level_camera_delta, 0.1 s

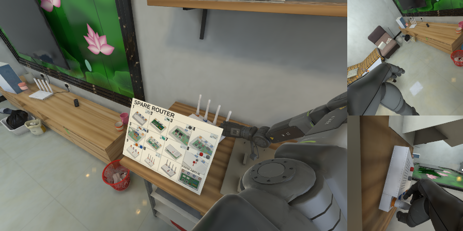R 293 576 548, 5 56 83, -100 0 6, 20, tips 15 23 125, 15 71 126, 6 44 74, -10 40 66, -21 39 60. L -511 213 -121, 0 100 0, 76 0 -65, 96, tips 15 12 123, 21 -106 124, 4 -106 125, -13 -107 122, -28 -104 102. Base. Head -39 40. Camera 638, 1 66 75, 100 -1 0

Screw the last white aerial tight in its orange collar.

R500500500500500500499t500502500i500498500m500500500r500499500l499500500 L500500500 B500500500
